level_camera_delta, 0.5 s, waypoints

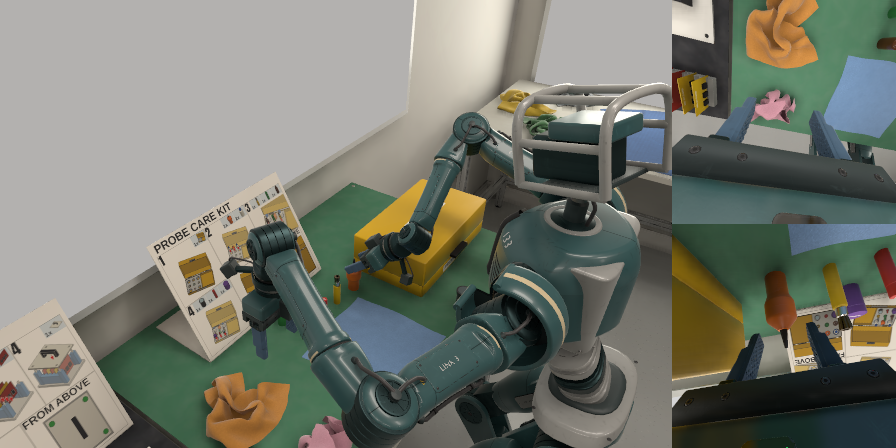R 56 864 1107, -62 66 42, -55 1 -84, 56. L -104 705 685, -1 100 0, 59 1 81, 69. Base. Camera 1753, 0 56 83, 100 0 0

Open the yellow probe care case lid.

R525455494501487487500 L500500500
